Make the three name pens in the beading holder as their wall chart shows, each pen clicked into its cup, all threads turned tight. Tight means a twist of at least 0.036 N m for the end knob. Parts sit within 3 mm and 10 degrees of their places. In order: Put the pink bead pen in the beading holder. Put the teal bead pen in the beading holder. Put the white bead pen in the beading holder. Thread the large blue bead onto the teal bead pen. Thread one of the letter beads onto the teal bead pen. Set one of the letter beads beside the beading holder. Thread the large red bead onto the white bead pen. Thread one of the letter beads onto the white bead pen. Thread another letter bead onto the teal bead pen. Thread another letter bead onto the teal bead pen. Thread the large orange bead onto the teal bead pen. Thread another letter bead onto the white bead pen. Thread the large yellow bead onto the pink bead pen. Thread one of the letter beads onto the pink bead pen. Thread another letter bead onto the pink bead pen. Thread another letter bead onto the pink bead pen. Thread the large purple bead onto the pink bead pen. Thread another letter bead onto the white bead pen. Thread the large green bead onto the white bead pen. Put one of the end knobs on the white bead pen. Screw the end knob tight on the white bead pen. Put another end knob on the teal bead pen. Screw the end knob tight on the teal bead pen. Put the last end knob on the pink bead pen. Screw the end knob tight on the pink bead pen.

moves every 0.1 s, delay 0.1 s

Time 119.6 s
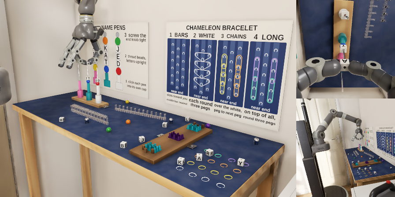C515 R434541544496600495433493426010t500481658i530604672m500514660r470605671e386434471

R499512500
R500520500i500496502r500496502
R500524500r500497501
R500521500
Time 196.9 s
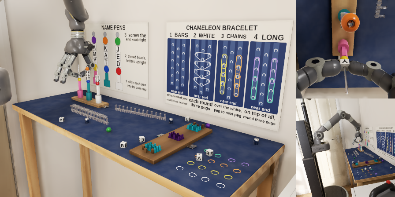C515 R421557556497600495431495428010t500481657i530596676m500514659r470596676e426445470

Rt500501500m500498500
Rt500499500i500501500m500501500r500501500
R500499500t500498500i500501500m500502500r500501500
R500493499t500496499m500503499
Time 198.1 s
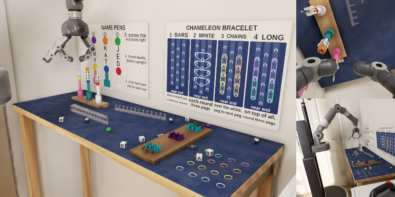C515 R423538538496600498410496458024t500475658i530622659m500522660r470621660e423426453

R501526449500520501500i500502498
R500532450500520501500
R500534451499520501500
R498536453499517500500
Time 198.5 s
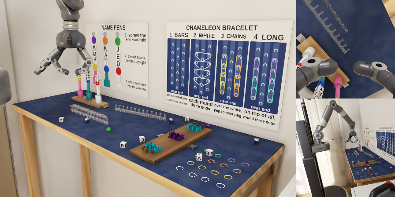C515 R424550515495600499401495488024t500475658i530624657m500522660r470624657e421417441

R498538454500513500500r500500499
R497538455500508500500
R496537456500504500500r500501499
R495534461r500503497
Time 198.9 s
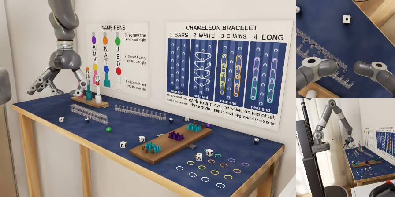C515 R423567495495600500400495506024t500475658i530624657m500522660r470621661e422416439

R495529467r500503497
R497521477r500505496
R498512487r500503497
R499505495
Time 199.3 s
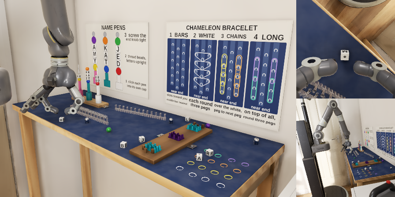C515 R422578482495600500400495507024t500475658i530624657m500522660r470621660e424418441

Rr500504496
R500500500r500503497
hold
R500501500t500505499m500496500r500504496
R500507500m500495500
R500513500500499500500t500505500r500505495
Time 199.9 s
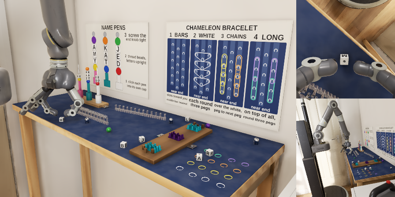C515 R421579482495600500400495507022t500476658i530624657m500521660r470619662e424419442

R500511500m500495500
R500506500t500503500m500495500
R500502500t500503500m500495500
Rt500500499m500499499
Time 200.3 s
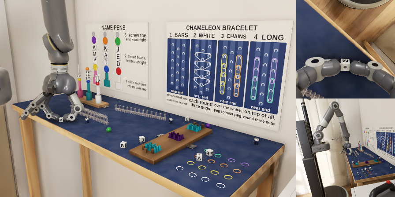C515 R421583482495600500400495506012t500481658i530624657m500516660r470619662e425422446

Rt500501498i500497503m500497497r500503497
Ri500493506m500496497r500499501
Rt500503499i500493506m500495498r500496503
R500499500i500492506m500496499r500496503
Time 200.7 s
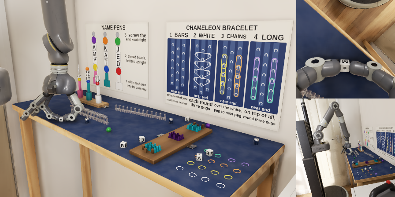C515 R421583482495600500400495506011t500481657i530622659m500515659r470618663e425422446

R500496500i500492506r500496503
R500491501i500492506r500499501
R500479506i500492505m500495498e493488486
R500467512i500492505r500500499e489483479
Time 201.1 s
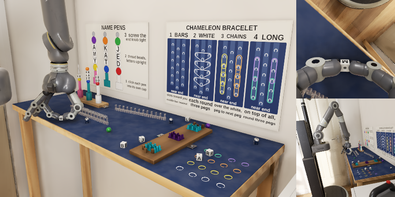C515 R421581482495600500400495506010t500481658i530612667m500515660r470611669e425421445

R500457522i500493504e487483476
R500452531i500493504r500499501
R500453541499495501500r500494504
R500458548499487501500
